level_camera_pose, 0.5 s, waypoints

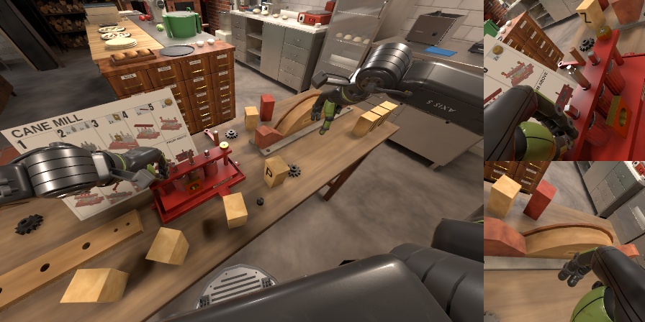R 247 310 429, 0 100 0, 3 0 100, 56, tips 15 11 124, 24 83 126, 6 82 125, -10 40 66, -21 39 59. L -227 374 266, 1 99 11, -17 11 -98, 0, tips 14 -46 123, 24 -51 124, 6 -53 126, -10 -42 58, -22 -42 52. Base. Camera 1316, 0 76 66, 100 0 0
R562578357500600500503500600056t500500500i500500500m500500500r500500500l500500500 L443593317501599511483511402000t500500500i500500500m500500500r500500500l500500500 B500500500

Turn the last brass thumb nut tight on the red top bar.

Rr500500499l499500500 L433593311501599511483511402000t502499499i499499500m500503499r500500501l501501502
